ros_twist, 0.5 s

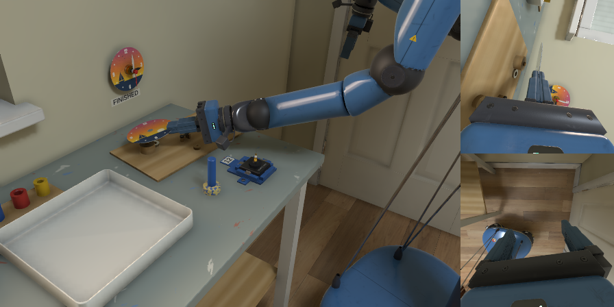R 546 -239 147, 16 5 -99, 43 -90 3, 94. L 559 483 83, 69 69 -21, 15 15 98, 0. Base. Camera -172 956 544, 63 -57 -53, -66 -75 2

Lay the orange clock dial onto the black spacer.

right_twist: {linear: {x: 0.000, y: 0.000, z: 0.000}, angular: {x: 0.00, y: 0.00, z: 0.00}}
right_gripper: {position: 0.094}
left_twist: {linear: {x: -0.188, y: -0.151, z: 0.097}, angular: {x: 0.00, y: 0.00, z: 0.48}}
left_gripper: {position: 0.000}
cmd_vel: {linear: {x: 0.000, y: 0.000}, angular: {z: 0.000}}
